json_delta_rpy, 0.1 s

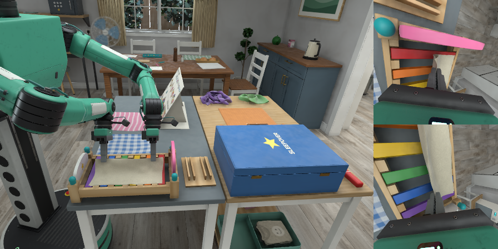R 444 -117 111, 16 -47 -87, 27 -83 50, 2. L 631 -58 111, 15 -45 -88, 27 -84 48, 2. Base. Camera 911 -803 688, -17 87 -47, 98 22 4

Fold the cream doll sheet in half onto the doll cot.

{"right": {"position": {"x": -2.0, "y": 5.5, "z": -3.6}, "rotation": {"roll": -1.2, "pitch": -0.4, "yaw": 0.0}, "grip": 0.03}, "left": {"position": {"x": -2.0, "y": 5.5, "z": -3.8}, "rotation": {"roll": -1.5, "pitch": -0.6, "yaw": 0.1}, "grip": 0.04}}
